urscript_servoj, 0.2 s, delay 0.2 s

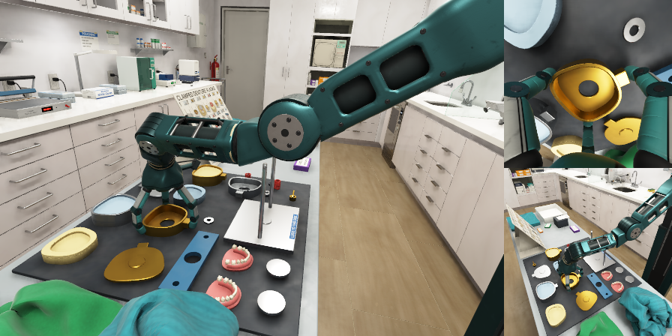R joints 16 46 40 -34 -64 -120, 615 -209 907, -1 0 -100, -39 92 1, 110, tips 0 -61 153, 59 34 153, -53 30 152. Torso joints 767. Base. Camera 362 345 1287, 8 -92 -38, -99 -11 5
servoj([0.2772, 0.8032, 0.7068, -0.5930, -1.1140, -2.0866])
rq_move(64)
set_thumb([0.000, -0.061, 0.153])
set_index([0.059, 0.034, 0.153])
set_middle([-0.053, 0.030, 0.152])
set_torso([0.767])
set_base([0.000, 0.000, 0.0000])

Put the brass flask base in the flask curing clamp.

servoj([0.3150, 0.6314, 1.2136, -0.5619, -1.4317, -2.2024])
rq_move(90)
set_thumb([0.000, -0.026, 0.147])
set_index([0.011, 0.006, 0.143])
set_middle([-0.005, 0.003, 0.138])
set_base([0.000, 0.000, 0.0004])
